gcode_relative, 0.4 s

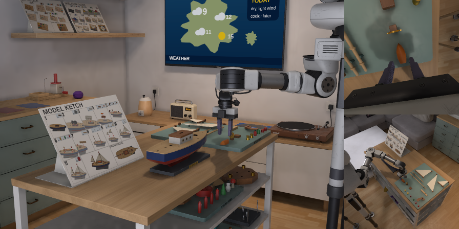R 660 -44 72, 0 0 -100, -100 -2 0, 40. Base. Camera -154 1639 521, 54 -82 -19, -83 -55 0

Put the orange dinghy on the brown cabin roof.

G91 G1 X-1.3 Y-4.6 Z-11.6
